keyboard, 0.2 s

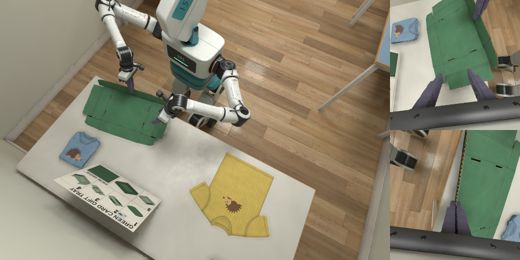R -352 1089 676, -8 97 -22, -31 -23 -92, 2. L -172 1002 464, -49 86 15, 43 9 90, 65. Base. Camera 1196, 2 93 36, 100 -3 0

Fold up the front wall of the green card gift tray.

R> d2 f1 w5 k6 j2 x2
